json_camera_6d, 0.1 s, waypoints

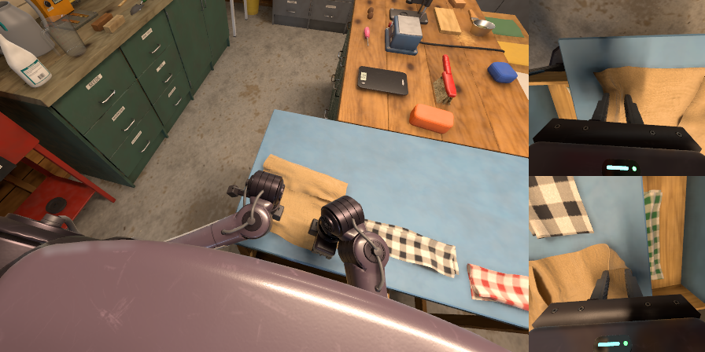R 157 191 614, 0 53 85, -39 78 -49, 27. L 5 134 649, 0 52 86, 38 -79 48, 27. Base. Camera 1518, 0 -52 -86
{"right": {"position": [0.157, 0.191, 0.614], "rotation": [0.922, 0.327, -0.205, -0.386, 0.783, -0.488], "gripper": 0.027}, "left": {"position": [0.005, 0.134, 0.649], "rotation": [-0.925, -0.324, 0.200, 0.381, -0.792, 0.478], "gripper": 0.027}, "base": [0.000, 0.000, 0.000]}

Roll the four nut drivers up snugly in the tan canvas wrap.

{"right": {"position": [0.157, 0.191, 0.616], "rotation": [0.922, 0.329, -0.204, -0.387, 0.786, -0.481], "gripper": 0.022}, "left": {"position": [0.006, 0.135, 0.652], "rotation": [-0.924, -0.325, 0.203, 0.383, -0.793, 0.474], "gripper": 0.023}, "base": [0.000, 0.000, 0.000]}
